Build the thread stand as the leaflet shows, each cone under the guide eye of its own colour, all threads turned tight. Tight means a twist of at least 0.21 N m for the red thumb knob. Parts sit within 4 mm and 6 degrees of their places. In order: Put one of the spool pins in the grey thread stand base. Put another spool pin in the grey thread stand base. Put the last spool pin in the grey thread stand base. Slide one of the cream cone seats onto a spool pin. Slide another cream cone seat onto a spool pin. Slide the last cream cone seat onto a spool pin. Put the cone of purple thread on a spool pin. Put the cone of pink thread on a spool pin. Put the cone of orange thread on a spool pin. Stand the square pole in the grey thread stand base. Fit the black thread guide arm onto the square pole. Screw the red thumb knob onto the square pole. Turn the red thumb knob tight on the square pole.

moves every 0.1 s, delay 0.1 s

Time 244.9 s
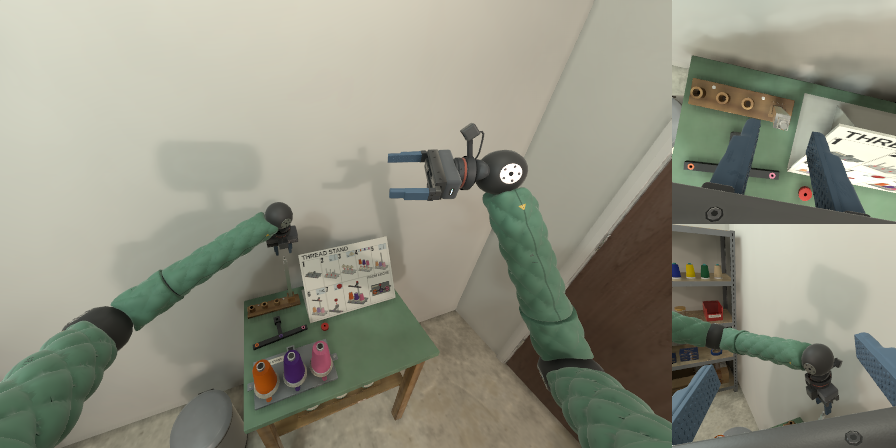C533 R526546368401507515512469594110e632644308 L445647422489595529594501533039e362623320

L499517501
L498530502500500499500
L497537504
L497536504
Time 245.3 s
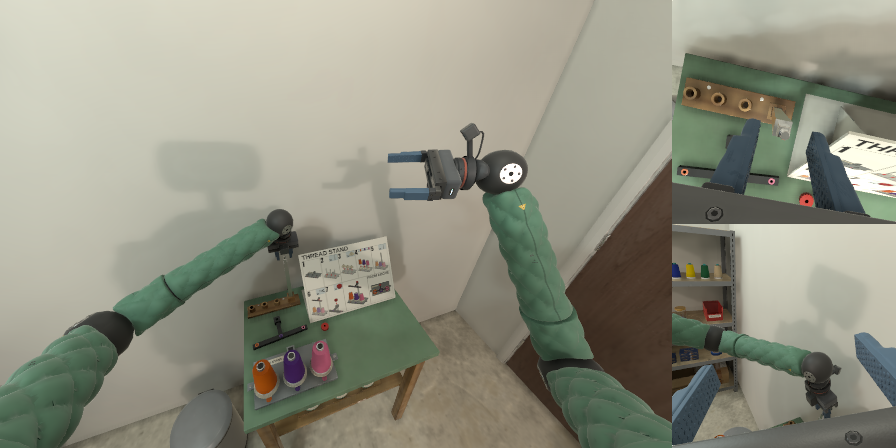C533 R526546368401507515512469594110e632644308 L445656423490595529594500533039e363625319

L498530502
L499523501
L499517500501500500500
L500509499
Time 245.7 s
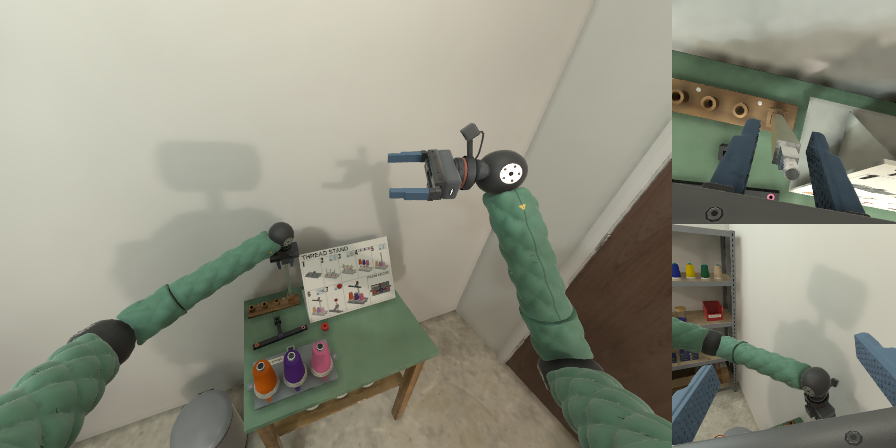C533 R526546367401507515512469594110e632644308 L444669425490595529594500533039e364630316

hold
hold
L499499499500500500461
hold
hold
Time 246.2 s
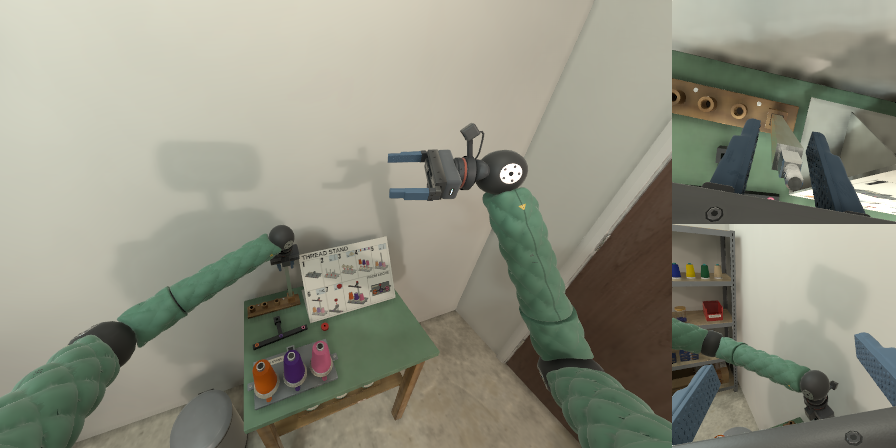C533 R526546368401507515512469594110e632644308 L444671425490595530594500533039e364631316

hold
hold
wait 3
L500490499
L500480499
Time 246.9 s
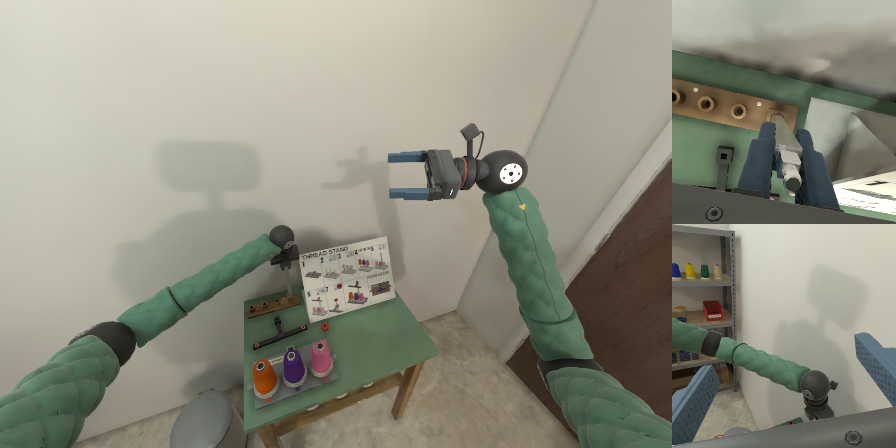C533 R526546368401507515512469594110e632644308 L444671425490595530594500533016e364631316

L500468499
L500464496
L500469488
L501481478
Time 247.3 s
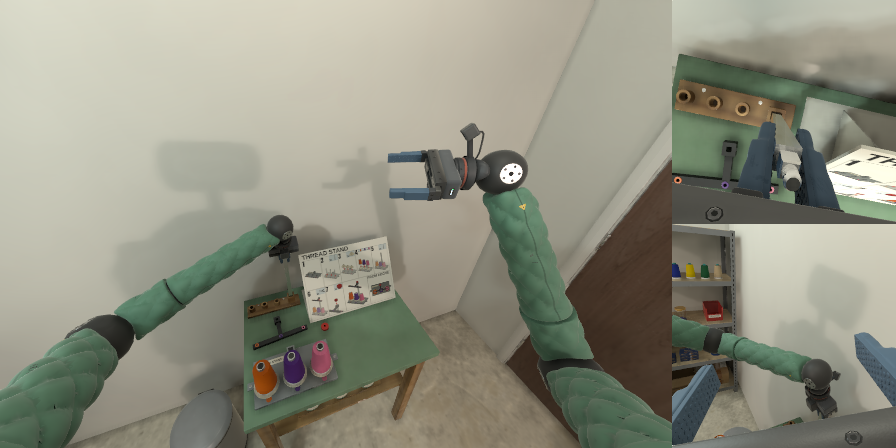C533 R526546367401507515512469594110e632644308 L444658424489595530594500533016e363627317

L503492465
L504497454
L505500449
L505500447
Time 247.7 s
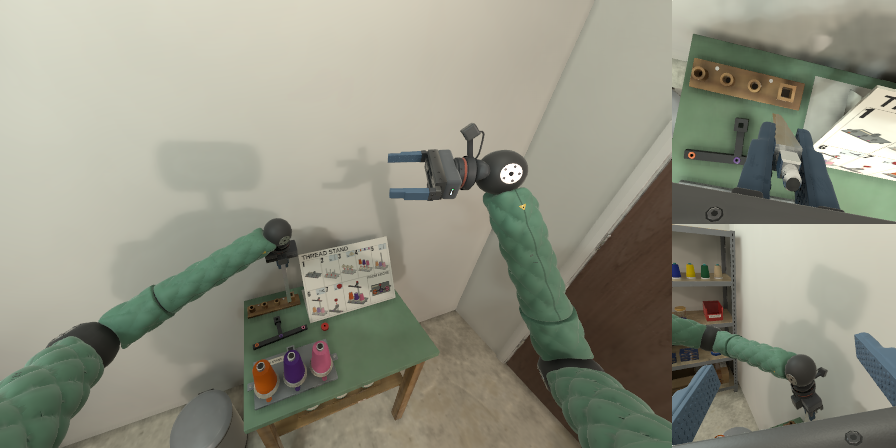C533 R526546367401507514512469594110e632644308 L446656409490595530594500533016e358627313

L507499446
L508498446
L510496446e491504486
L511494447e487491493
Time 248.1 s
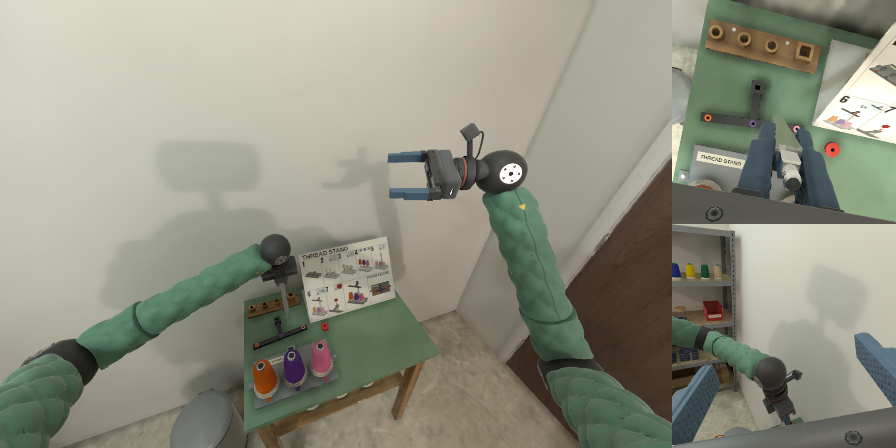C533 R526546368401507514512469594110e632644308 L449656387490595530594500533016e352630305

L512492450e487485499
L512492453e488481504
L510496461e493488503
L507500472e497497500
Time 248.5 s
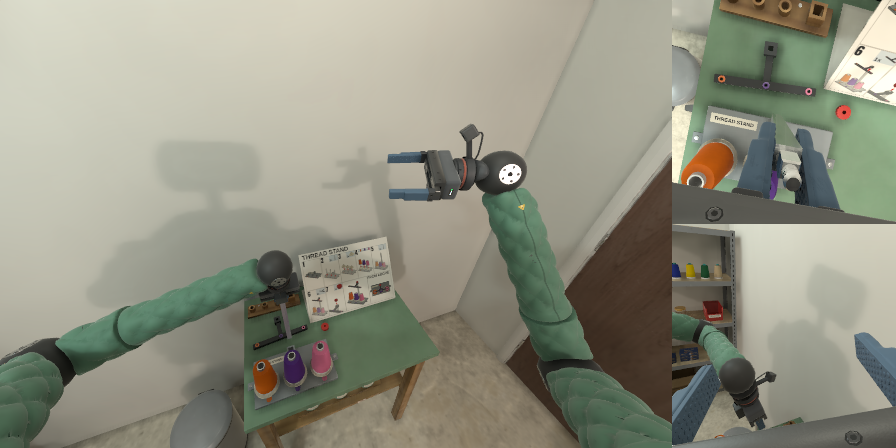C533 R526546368401507515512469594110e632644308 L454653368490595530594500533016e347626303

L504508484
L501513493
L500509498
hold
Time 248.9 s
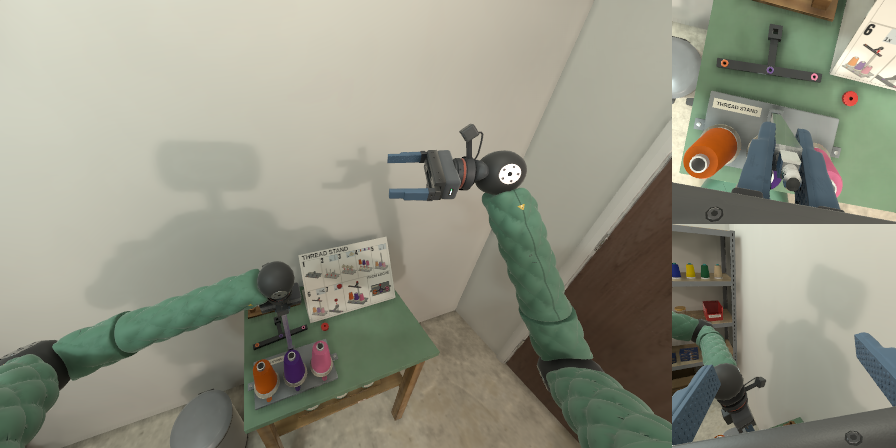C533 R526546368401507515512469594110e632644308 L456658362490595530594500533016e346626302

hold
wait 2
L500503498
L500508498
L500511498
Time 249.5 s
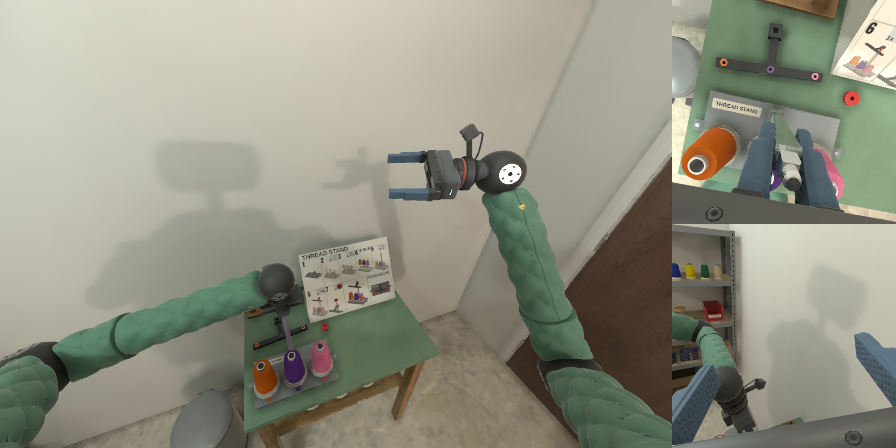C533 R526546368401507515512469594110e632644308 L456659362490595530594500533016e346626301

L500510499
L500511499
L500512498
L500513498
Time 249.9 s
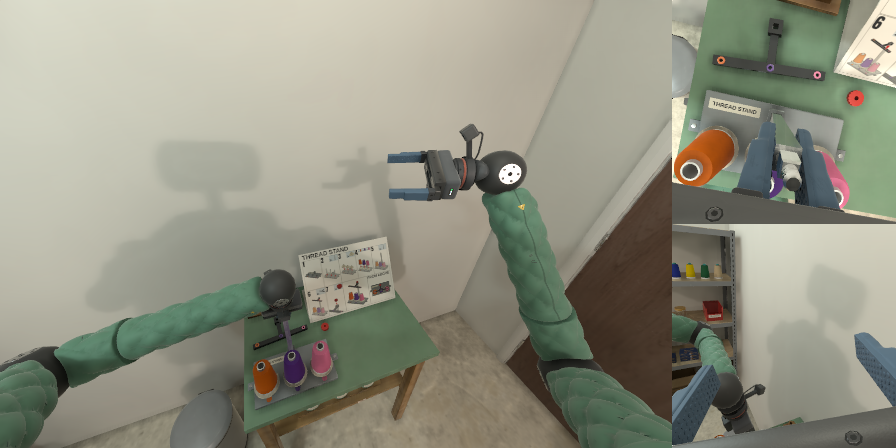C533 R526546368401507515512469594110e632644308 L456664362490595530594500533016e346628299

L500513499
L500513499
L499512499
L499507499
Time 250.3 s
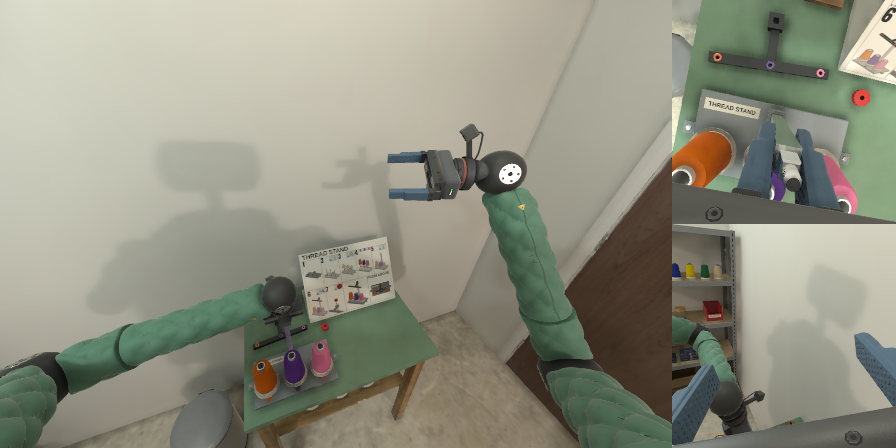C533 R526546368401507515512469594110e632644308 L456670362490595530594500533016e346630298

hold
hold
hold
L500501499500500500522
hold
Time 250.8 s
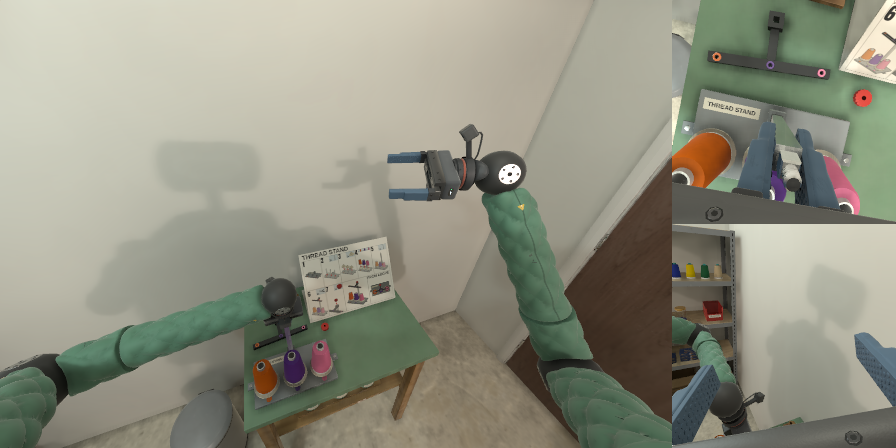C533 R526546368401507515512469594110e632644308 L456671362490595530594500533016e346631297

hold
hold
hold
hold
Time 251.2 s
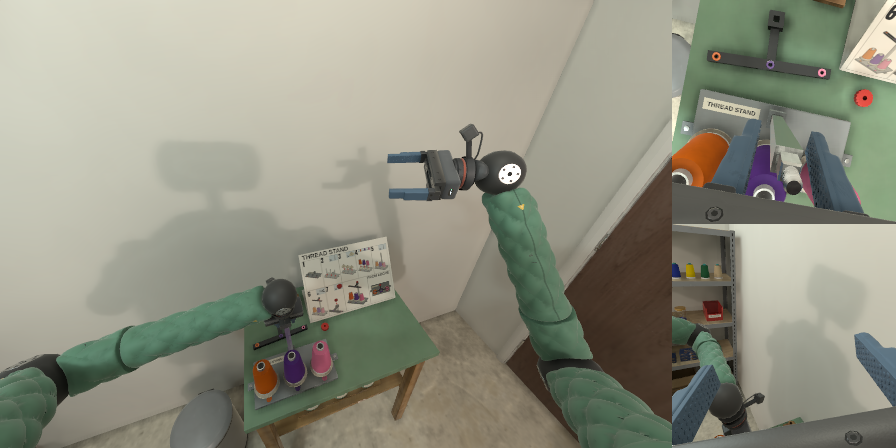C533 R526546368401507515512469594110e632644308 L456672362489595530594500533038e346631297

L499498499
L496494504
L492488512
L487484524500499499500
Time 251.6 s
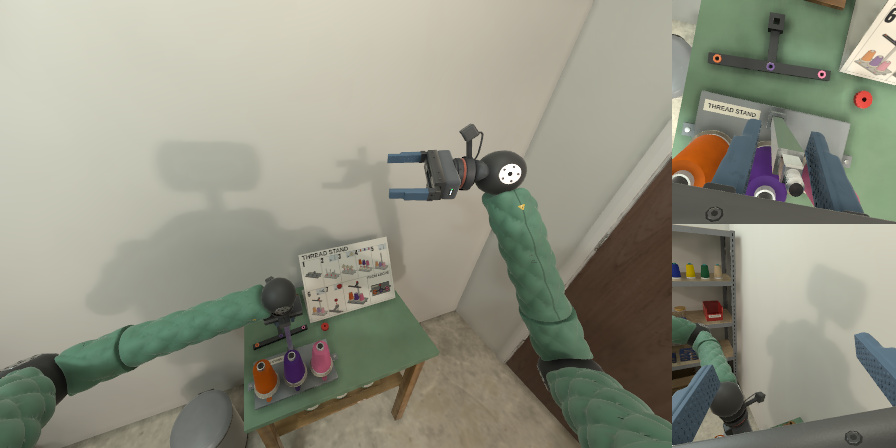C533 R526546368401507515512469594110e632644308 L455670364489595530594500533038e346631297

L483484534500498499508
L480490542499497500500e501488513
L480499545499496500512e505491514
L482514542499496500500
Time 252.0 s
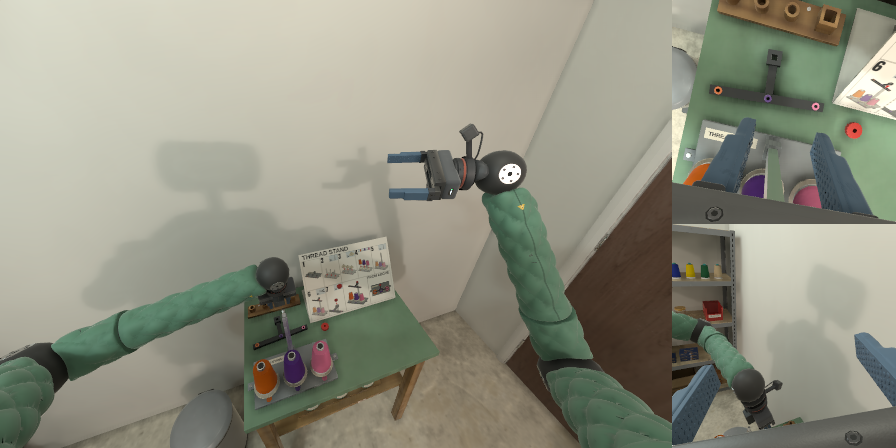C533 R526546368401507515512469594110e632644308 L448666379489595528593500536050e344626300

L483527535500496499500
L485539522
L486546512
L488551506
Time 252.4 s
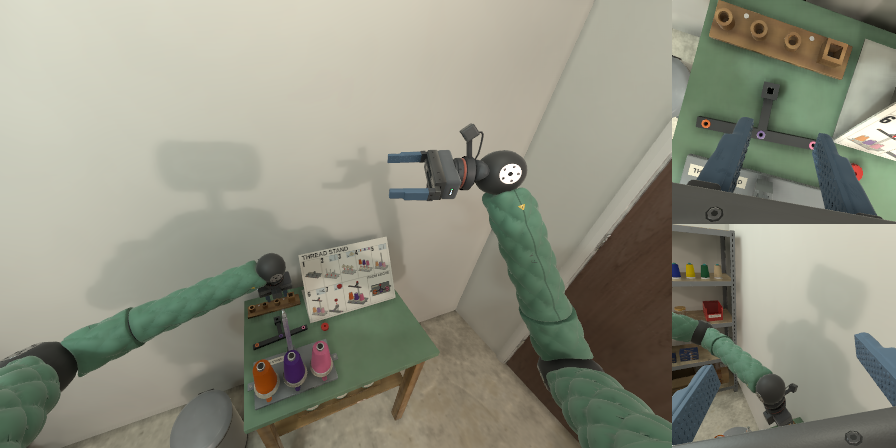C533 R526546368401507515512469594110e632644308 L441679391489596527592499540050e346627301

L489550505
L490549505
L491546504e509513498
L493536503
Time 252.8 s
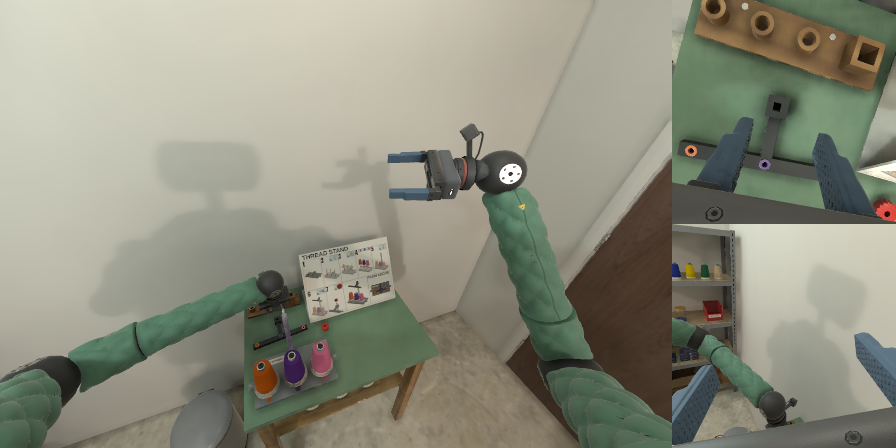C533 R526546368401507515512469594110e632644308 L437700395489596527592499540050e348633297

L495524502
L498511500
hold
hold
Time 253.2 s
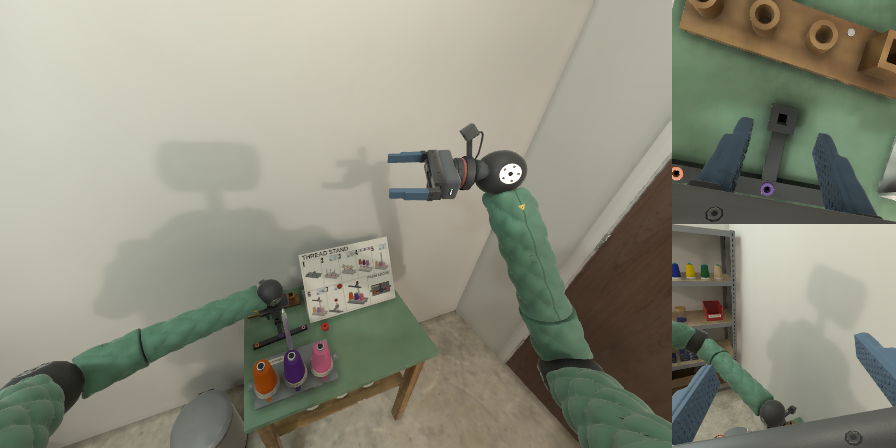C533 R526546368401507515512469594110e632644308 L435709395489595527592499540050e349636296

hold
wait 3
L500498500
hold
hold
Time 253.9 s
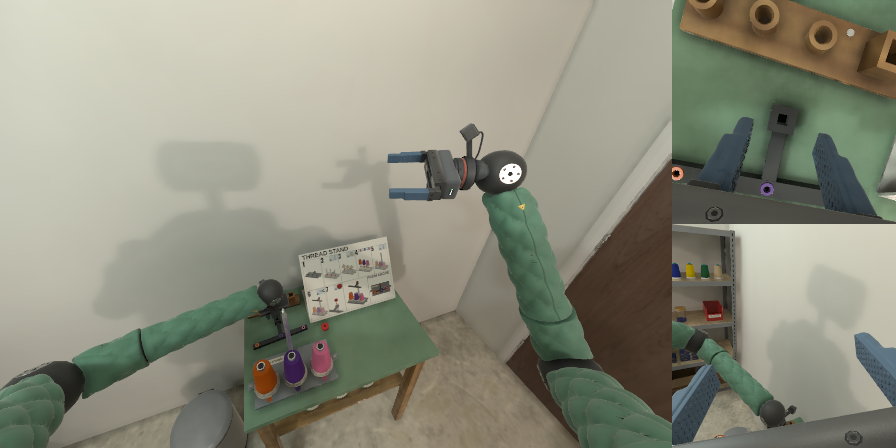C533 R526546368401507515512469594110e632644308 L435709396489595528592499540050e349636296

L500499499
hold
L500503500
L499511501
L498519502500500501500
L497524503
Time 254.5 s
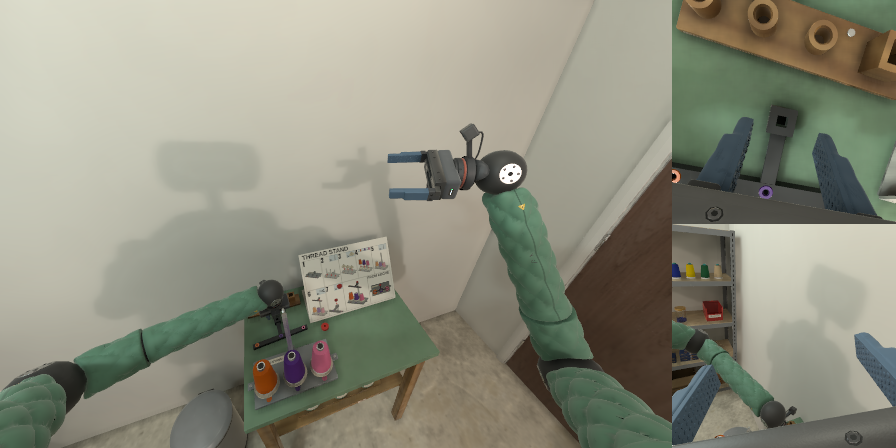C533 R526546368401507515512469594110e632644308 L435711396489595528592499540050e350636296

L498524503
L499521501
L500513500500500500500
hold
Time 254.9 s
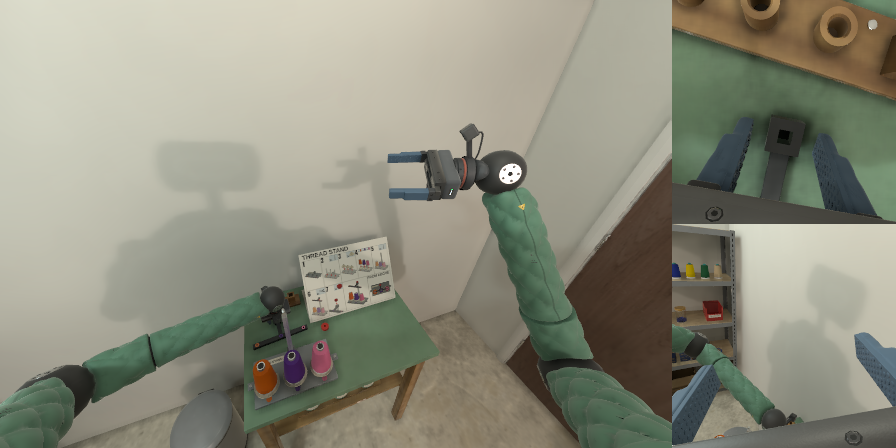C533 R526546368401507515512469594110e632644308 L434721397488595527592500540050e353640295

L500500500
hold
L500499499500500500460
L500499499500500500460
L500498499500500500460
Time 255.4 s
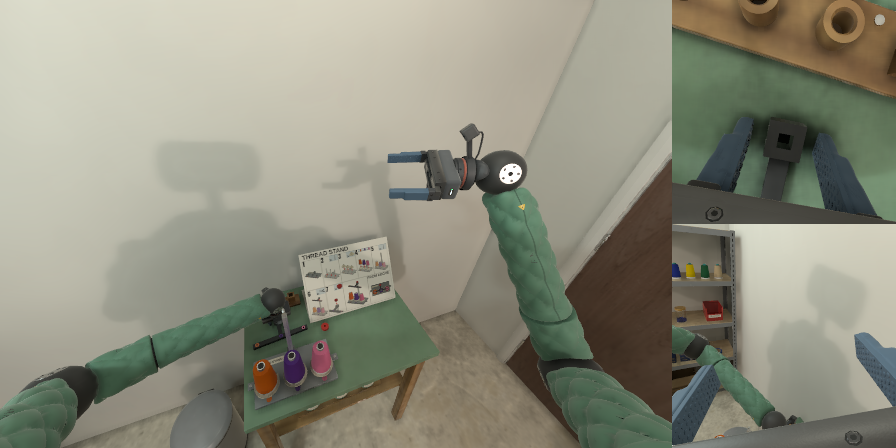C533 R526546368401507515512469594110e632644308 L434723397488596527592500540050e353641296

L500498499500500500460
L499498499500500500474
hold
hold
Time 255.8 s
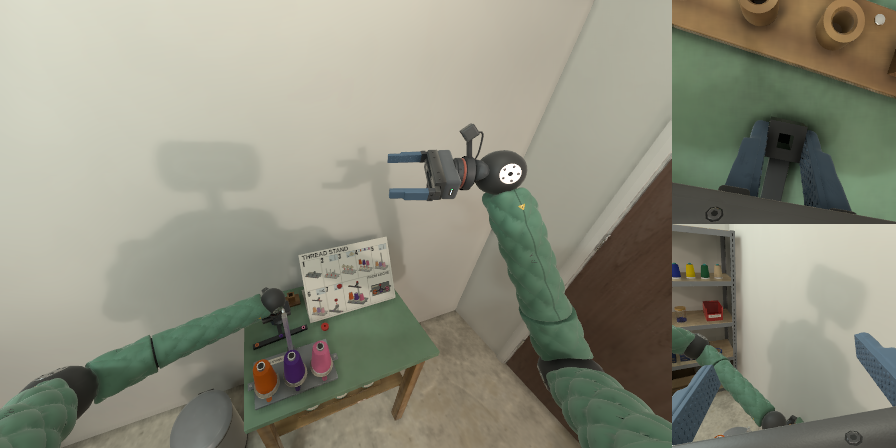C533 R526546368401507515512469594110e632644308 L434723397488596527592501540026e353641296

hold
L500490499
L500479499
L500465499
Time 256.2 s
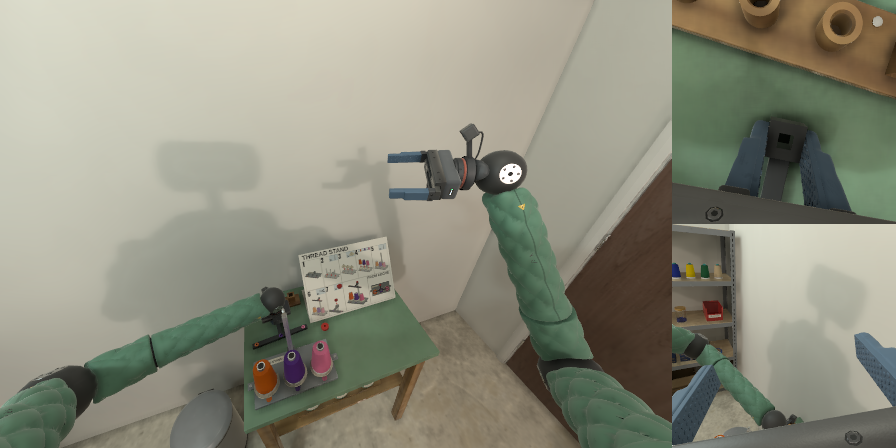C533 R526546368401507515512469594110e632644308 L434720397488596527592500540026e353640295

L500455499e493484509
L500447499e492481510
L500445499e493482510
L500445499e494483510
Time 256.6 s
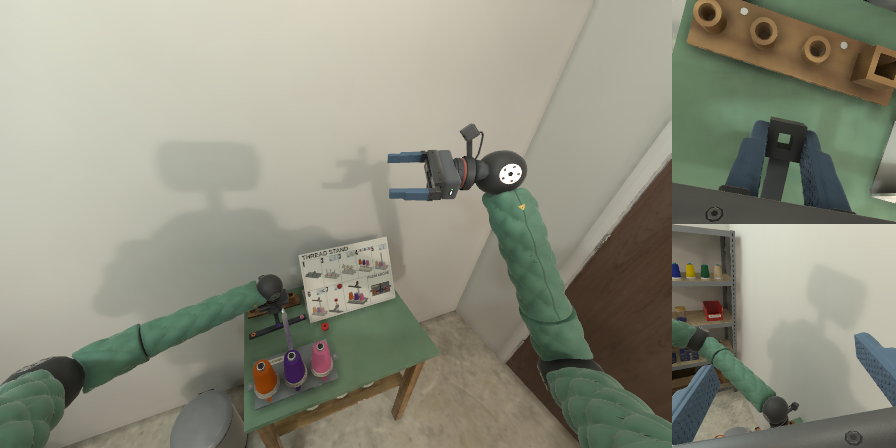C533 R526546368401507515512469594110e632644308 L434702397488595527592500540026e349634297

L501444500e495483511
L500444500e496482511
L500444499
L500444499
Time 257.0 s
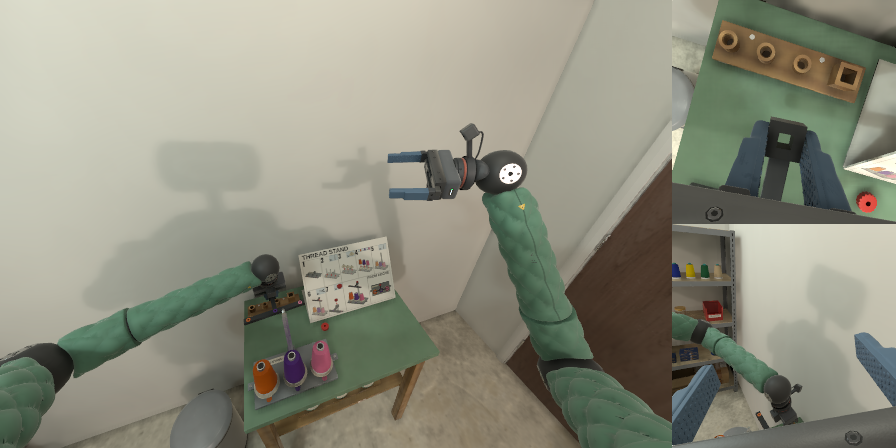C533 R526546368401507515512469594110e632644308 L434680397488595527592500540026e345626300

L501445498
L504445493
L508448487
L515457477500501500500
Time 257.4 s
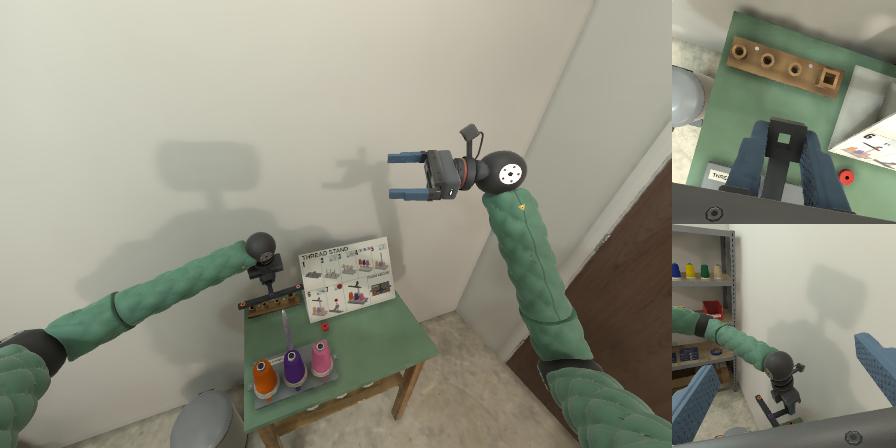C533 R526546368401507515512469594110e632644308 L435658396488596527592500540026e343619303

L521464467500502500500
L526478459500503500500
L528489456500503500500
L529496453499503500500e507507504
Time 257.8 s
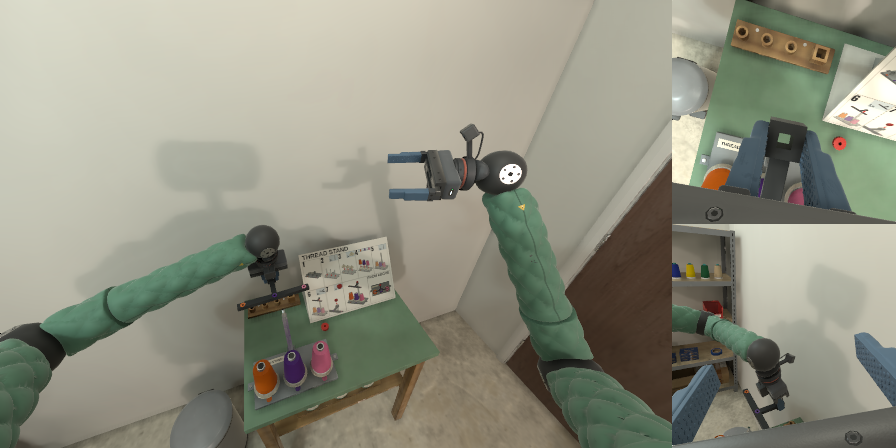C533 R526546368401507514512469594110e632644308 L444645382489595528593500537026e343616305

L529499453499503500500e506498508
L526503454e503493509
L521507457500502500500e505500505
L514509465e504508499
